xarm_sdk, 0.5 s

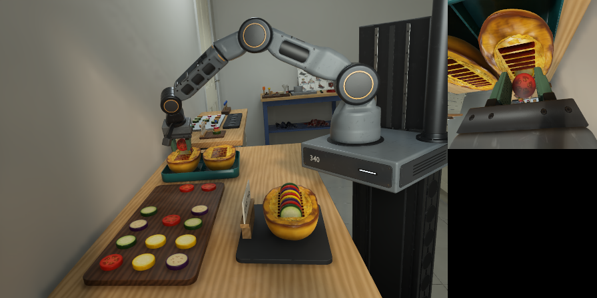R 401 -473 957, -23 -32 -92, 79 -62 2, 43. Base. Camera 902 586 1253, -52 -81 -27, -82 56 -10
arm.set_servo_cartesian([401.4, -472.9, 957.3, 179.1, 23.0, 51.5])
arm.set_gripper_position(386)
base.move(0.0, 0.0, 0.0)

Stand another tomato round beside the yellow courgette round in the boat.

arm.set_servo_cartesian([398.0, -478.5, 949.1, 179.3, 24.8, 51.6])
arm.set_gripper_position(370)
base.move(0.2, 0.0, 0.0)
